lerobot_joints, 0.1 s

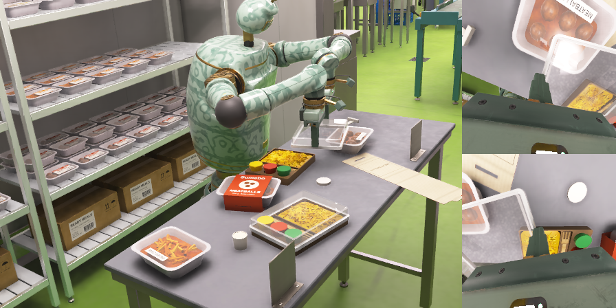R joints 111 66 -86 122 -123 120 12, 438 -294 88, -1 0 -100, 6 -100 0, 0. L joints 114 -1 -89 93 135 -109 -47, 422 -80 87, 0 0 -100, 7 -100 0, 0. Torso joints 219. Base. Camera 841 -1813 721, -39 84 -38, 92 38 -9
{"right_j1.pos": 110.7, "right_j2.pos": 66.1, "right_j3.pos": -86.4, "right_j4.pos": 121.8, "right_j5.pos": -122.7, "right_j6.pos": 119.9, "right_j7.pos": 12.1, "right_grip.pos": 0, "left_j1.pos": 113.6, "left_j2.pos": -0.5, "left_j3.pos": -89.4, "left_j4.pos": 93.1, "left_j5.pos": 135.3, "left_j6.pos": -109.3, "left_j7.pos": -47.0, "left_grip.pos": 0, "t1.pos": 218.9, "forward.pos": 0.0, "left.pos": 0.0, "turn_left.pos": 0.0}

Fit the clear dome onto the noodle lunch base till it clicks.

{"right_j1.pos": 110.7, "right_j2.pos": 66.2, "right_j3.pos": -86.4, "right_j4.pos": 121.8, "right_j5.pos": -122.7, "right_j6.pos": 119.9, "right_j7.pos": 12.0, "right_grip.pos": 0, "left_j1.pos": 113.6, "left_j2.pos": -0.6, "left_j3.pos": -89.4, "left_j4.pos": 93.0, "left_j5.pos": 135.3, "left_j6.pos": -109.4, "left_j7.pos": -47.0, "left_grip.pos": 0, "t1.pos": 218.9, "forward.pos": -2.0, "left.pos": -1.2, "turn_left.pos": -0.4}
